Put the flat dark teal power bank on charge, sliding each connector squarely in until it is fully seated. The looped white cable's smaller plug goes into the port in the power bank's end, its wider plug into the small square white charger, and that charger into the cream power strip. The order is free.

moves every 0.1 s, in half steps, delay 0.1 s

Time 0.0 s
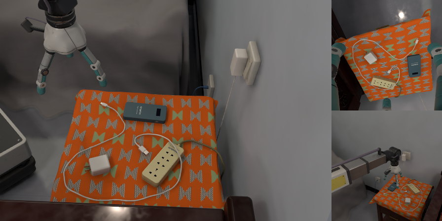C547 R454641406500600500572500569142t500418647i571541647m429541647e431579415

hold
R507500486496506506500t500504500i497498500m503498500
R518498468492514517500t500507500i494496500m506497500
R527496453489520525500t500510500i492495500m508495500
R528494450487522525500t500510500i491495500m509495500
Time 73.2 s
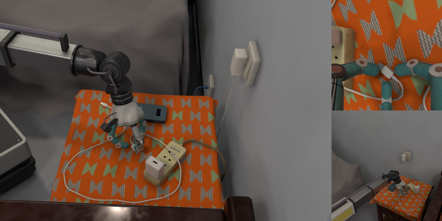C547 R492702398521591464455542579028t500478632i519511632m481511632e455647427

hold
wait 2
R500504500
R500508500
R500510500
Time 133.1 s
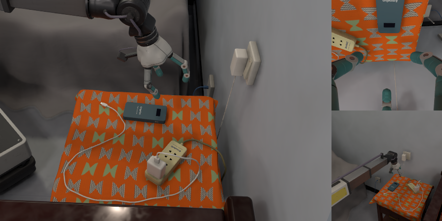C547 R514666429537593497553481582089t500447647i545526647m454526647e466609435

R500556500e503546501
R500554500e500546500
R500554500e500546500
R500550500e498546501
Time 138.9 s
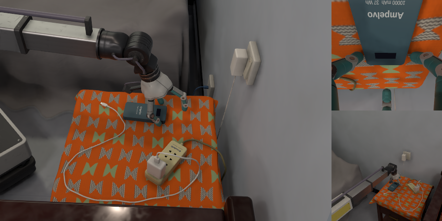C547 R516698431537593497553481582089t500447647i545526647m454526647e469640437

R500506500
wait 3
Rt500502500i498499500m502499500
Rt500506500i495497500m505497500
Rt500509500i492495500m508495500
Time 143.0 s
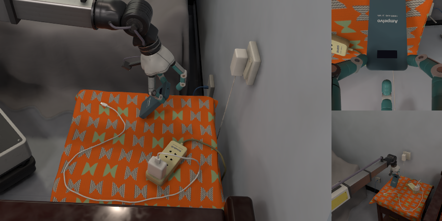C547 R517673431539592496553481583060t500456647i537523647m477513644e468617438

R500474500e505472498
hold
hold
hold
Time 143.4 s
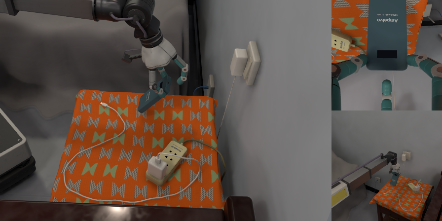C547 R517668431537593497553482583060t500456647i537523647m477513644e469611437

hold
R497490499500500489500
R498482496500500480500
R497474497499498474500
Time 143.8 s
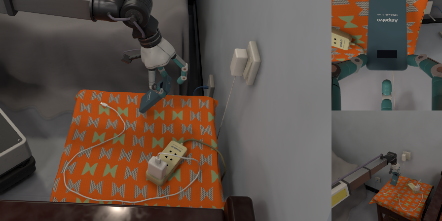C547 R517667431542591497552479583060t500456647i537523647m477513644e467611437

R498474496497498475500
R497470497497500475500
R497470497497500475500
R494468496497500475500
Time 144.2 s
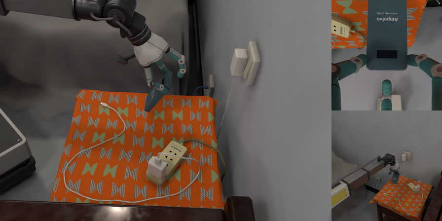C547 R517661430558581496547471583060t500456647i538523647m477513644e458611437

R491466495497500475500
R489462496499500474500
R489460496499500474500
R487460495497502475500
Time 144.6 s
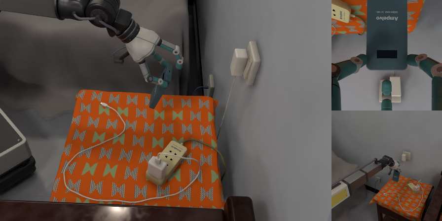C547 R515654429572569495541463584060t500456647i538523647m477513644e448611437

R487462495496502477500
R489474496498500486500
R495488498499500494500
R500498500
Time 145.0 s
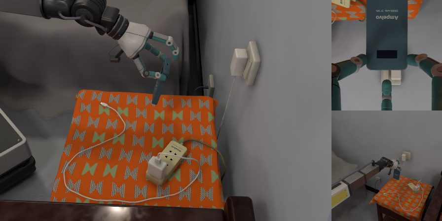C547 R513647428581559493536460584060t500456647i538522647m477513644e439611437

hold
R500500500
hold
R498504501
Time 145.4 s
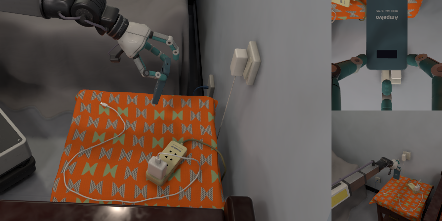C547 R514647428581558493536460584060t500456647i538522647m477513644e439611437

R500516500e500518500
R500534500e500532500
R500548500e502544499
R498556501e504546498
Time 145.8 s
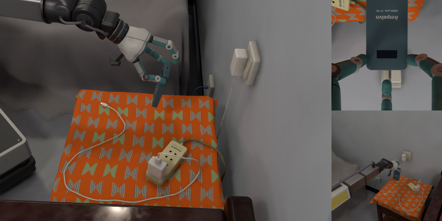C547 R514652428581559493536460584060t500456647i538522647m477513644e439614437

R500558500e504546500
R500552500e502546499
R500548500e500546500
R497538499e494546501
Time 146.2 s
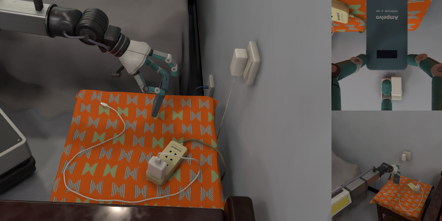C547 R514663428580560493537460584061t500456647i538522647m477513644e440625437

R499522498e496528500
Re498510501
R500498500
hold
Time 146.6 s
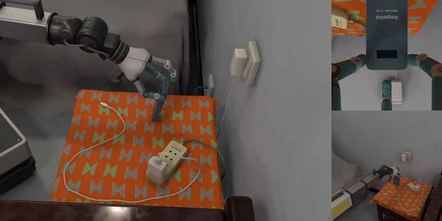C547 R514666428581558493536460584061t500456647i538522647m477513644e439631437

hold
hold
hold
R498502501
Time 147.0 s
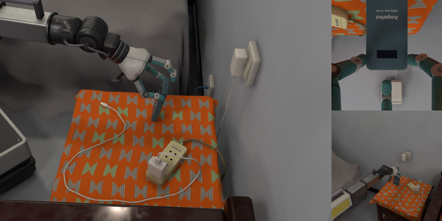C547 R514666428581559493536460584061t500456647i538522647m477513644e439630437

R498506501e498506501
R500508500e500510500
R500508500e500510500
R500508500e500508500
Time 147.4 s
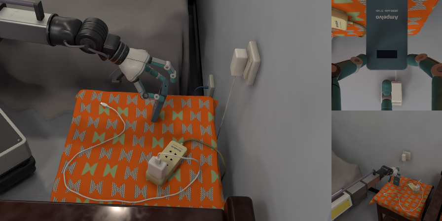C547 R514668428581559493536460584061t500456647i538522647m477513644e439631437

R500508500e500510500
R500510500e500510500
R498508501e500510500
R498508501e500510500
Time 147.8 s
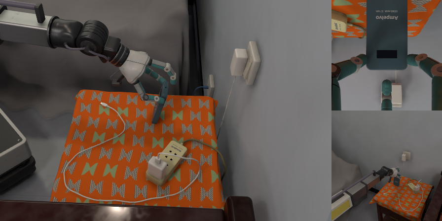C547 R514670428581559493536460584061t500456647i538522647m477513644e439633437

R499508498e500508500
R499508498e500508500
R500498500e500498500
Re500496500
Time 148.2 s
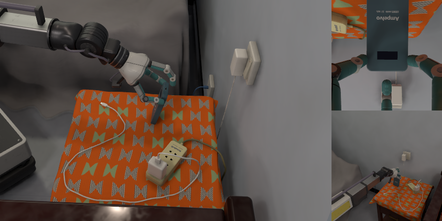C547 R514671428581558493536460584060t500457647i537524647m477513644e439635437

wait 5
R500502500
hold
hold
R498502501
hold
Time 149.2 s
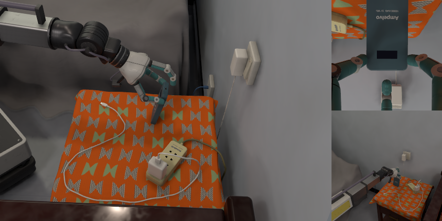C547 R514670428581559493537460584060t500457647i538523647m477513644e439634437

hold
R500500500
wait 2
R500500500
hold
R498500501
R492500501
R485500500
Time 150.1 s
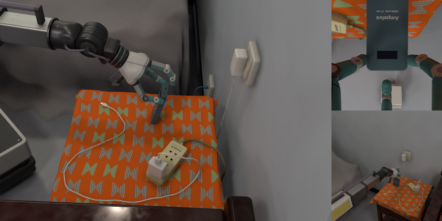C547 R513670428581558493536460584060t500457647i537523647m477513644e439635437

R481500502
R479500503
R479500503
R481500502
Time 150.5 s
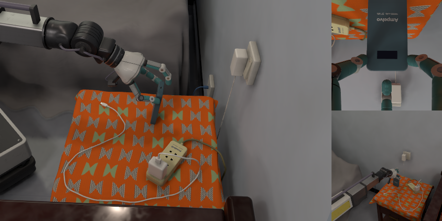C547 R510670428581558493536460584060t500457647i537523647m477513644e435635438

hold
hold
R500502500
hold
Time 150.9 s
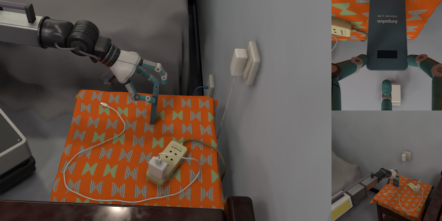C547 R508670429581559493536460584060t500457647i537523647m477513644e433634438

Rt500509498i491491498
Rt500503500i498497500
Rt500499500i501500500
Rm499501500
Rt500499500i501499500
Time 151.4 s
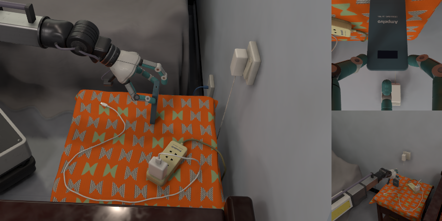C547 R507670429581559493536460584062t500456647i538525647m477513644e433634438

Rt500499500i501499500m498501500
Rt500496500i503501500m496502500
Rt500492500i507502500m490506502
Rt500488500i510504500m483510503
Rt500489500i510504500m480511503
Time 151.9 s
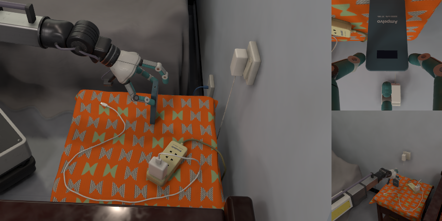C547 R507670429581559493537460584074t500449647i543526647m470517645e433634438

Rt500494500m484509501
Rt500499500
Rt500501500i500500499
Ri499499500
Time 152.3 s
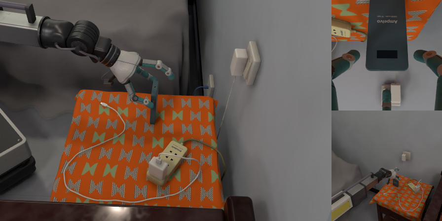C547 R507670429581559493537460584099t500442647i551529647m452527647e433634438

Rm499501500
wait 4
R500490500e500492500
R500476500e500478500
R500458500e498464501
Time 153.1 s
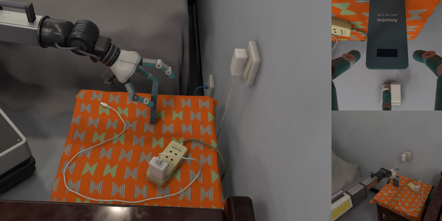C547 R508669429581559493536460584098t500442647i550529647m451528647e433634438

R500446500e496456500
R500440500e494454501
R499444498e496454500
R499446498e497454499
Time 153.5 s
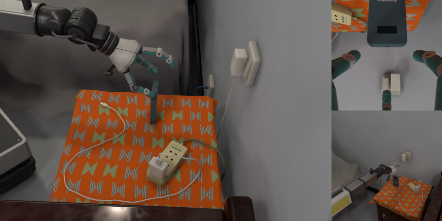C547 R508659429582557493536459584098t500442647i550529647m451528647e433625438

R500448500e498454501
R500448500e498454501
R500452500e500454500
R500464500e504458500
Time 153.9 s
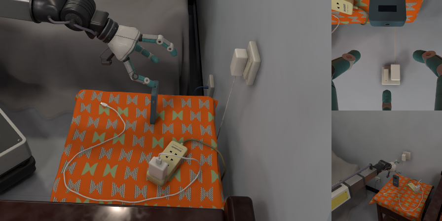C547 R508649429582557493536459584098t500442647i550529647m451528647e433615438

hold
hold
hold
hold
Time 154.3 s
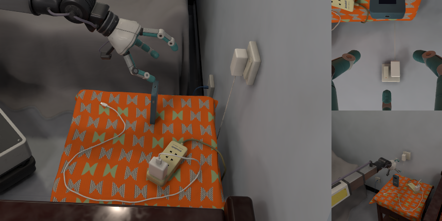C547 R508646429581559493537460584098t500442647i550529647m451528647e433609438

hold
Rt500499500i501501500m498501500
Rt500493501i506504501m493504501
Rt500488501i514508501m486508501
Rt500479500i518510500m482510500
Rt500485500i515509499m485509499
Rt500489499
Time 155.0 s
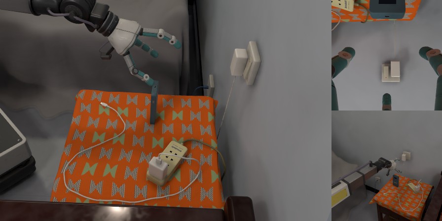C547 R508646429581559493536460584127t500429648i563536648m438536648e433609438

Rt500495498i503502499
Rt500498499
hold
R475500503t500506500i497498500m503498500
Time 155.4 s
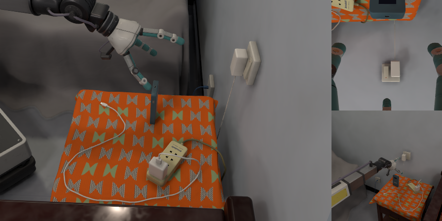C547 R508646429581559493536460584142t500418647i571541647m429541647e433609438

R432500504t500510500i494496500m506496500
R398498508t500512500i492495500m508495500
R389500510t500510500i491495500m509495500
R408510510504504505500t500507500i491495500m509495500
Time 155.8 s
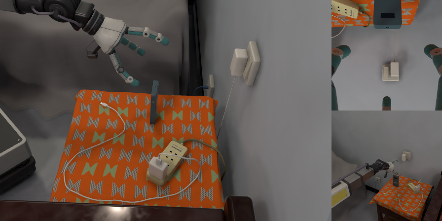C547 R496645430581558493536460584132t500428647i565537647m435537647e421609439

R441524509515508515500t500505500i491495500m509495500
R473536508524512520500t500504500i491495500m509494500
R491538509526516523500t500505500i490494500m509494500
R497538508526518523500t500506500i490494500m510494500
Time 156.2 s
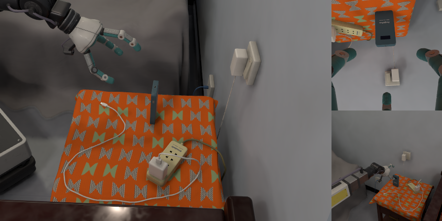C547 R481650432575565495544455578110t500436647i554531647m446531647e410609440

R501538508524518524500t500507500i490494500m510495500
R501536506522518525500t500508500i490495500m510495500
R499532507522518525500t500508500i490494496m510495496
R496528506522520525500t500508500i490494492m510494492
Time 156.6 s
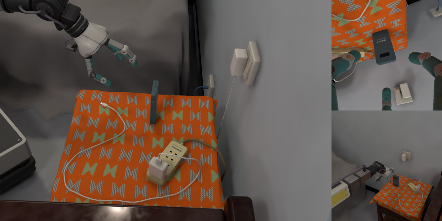C547 R481658433562578498562452563086t500444647i542524647m458524647e418610439

R494528507520520526500t500508499i490494488m510494488
R494526507519522527500t500509497i491495489m509495489
R494524505517522528500t500510493i491495493m509495493
R494520505517522528500t500510490i491495497m509495497
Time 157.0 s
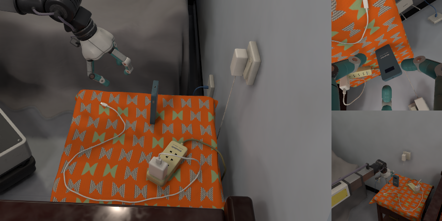C547 R479664435547588503578457545058t500455646i528516635m471517635e425610438

R492518506515524528500t500510489i491495499m509495499
R490516507514524527500t500510493i496497500m504497500
R490514507512524527500t500509496i496498500m504497500
R489512505512524527500t500507499i496498500m504498500
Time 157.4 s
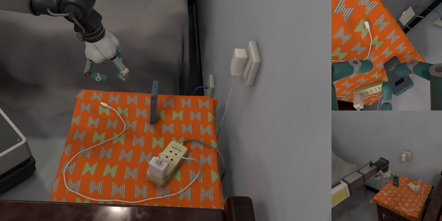C547 R477668436530595506592470526035t500468634i519511632m481511632e434609438

R489510505510524528500t500506499i497498500
R487508506508526527500t500505500m502499500
R487506506506526528500t500506500
R487502506506524528500
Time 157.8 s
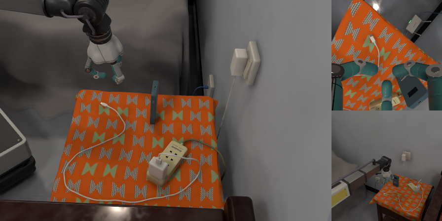C547 R474670438512599509599488507024t500477632i516509632m484510632e442609437

R489500505504524529500t500501499i497499499m503498499
R486496504502526530500t500505497i491495495m509495495
R486496504502526530500t500499500i499500500m501500500
R488492503500526529500t500501501i503501501m497501501
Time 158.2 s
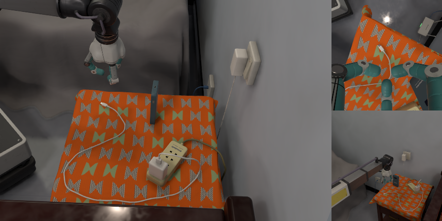C547 R471670439493599512599509488017t500481631i513508631m487508631e450609436

R488490503500524529500
R488488503498524529500
R490486502496524530500i501501501m499501501
R493486503495518524500
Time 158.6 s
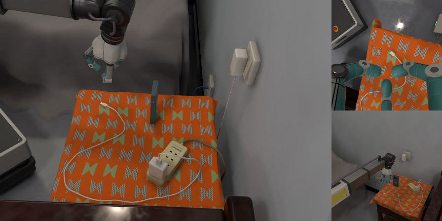C547 R467668439475596514591528471020t500482632i515508632m485508632e458609436

R496492502499510512500
hold
hold
hold
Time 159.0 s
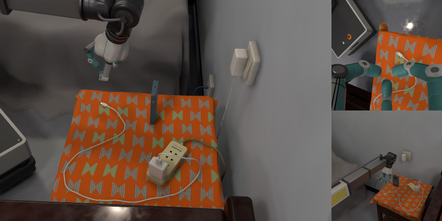C547 R466667440466593515585537462020t500482632i516509633m484509633e462609435

R500504500
R500514500e500514500
R500528500e500530500
R500544500e498540501
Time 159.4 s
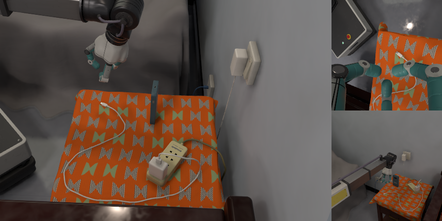C547 R466668440466593515585537462020t500482632i516509633m484509633e462611435

R500556500e495546502
R500558500e495546502
R500556500e496546502
R500556500e498546501
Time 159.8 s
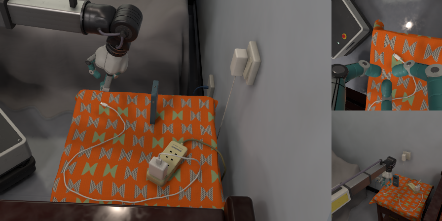C547 R466679440467593515585536462020t500482632i516509633m484509633e462620436

R500554500e500546500
R500554500e500546500
R500554500e500546500
R500552500e502546499
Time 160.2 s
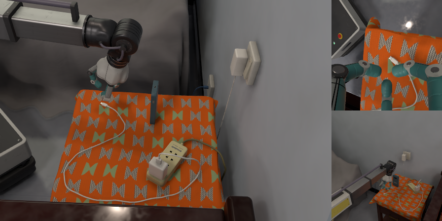C547 R466689440467593515585536462020t500482632i516509633m484509633e462630436

R500542500e505544498
R500526500e505528498
hold
hold
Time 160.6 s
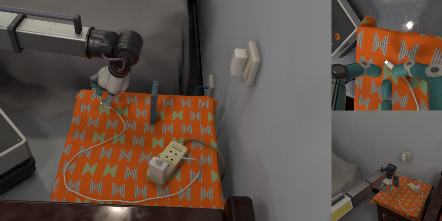C547 R466696440466593515585537462020t500482632i516509633m484509633e462638435

hold
hold
R500500500500506500500
R499500498501510502500
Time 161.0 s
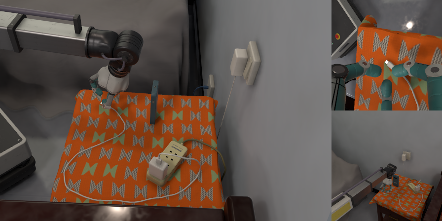C547 R466695440466593515585537462020t500482632i516509633m484509633e462638435

R499500498501508502500
R500500500500504500500
hold
hold
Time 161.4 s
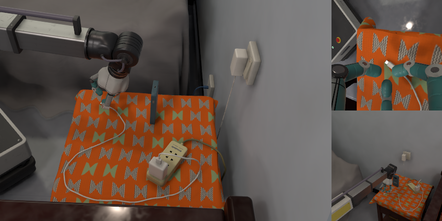C547 R466696440466593517582538458020t500482632i516509633m484509633e462639434

hold
R500500500
R500502500
R500504500
R500506500
R500508500
R500508500
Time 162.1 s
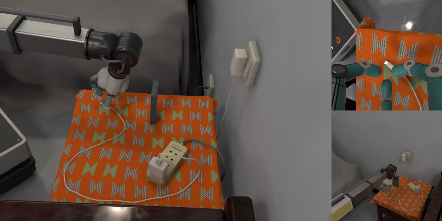C547 R466696440466593517582538458020t500482632i516509633m484509633e462639434

R500510500
R500510500
R500510500
R500508500
